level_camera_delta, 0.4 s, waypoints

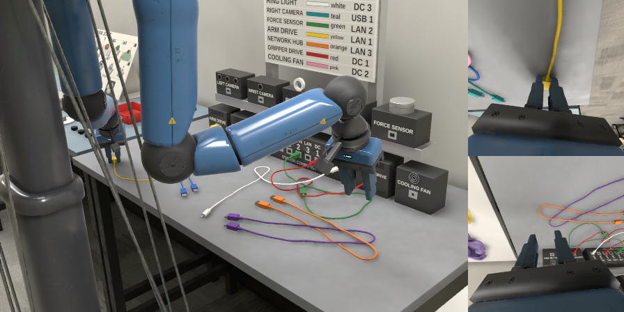R 228 478 972, 21 94 27, -80 1 60, 34. L -418 637 1604, -8 91 42, -98 0 -19, 15. Base. Camera 654, -2 38 93, 100 5 0

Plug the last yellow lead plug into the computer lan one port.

L500483500500500500485 B500500500
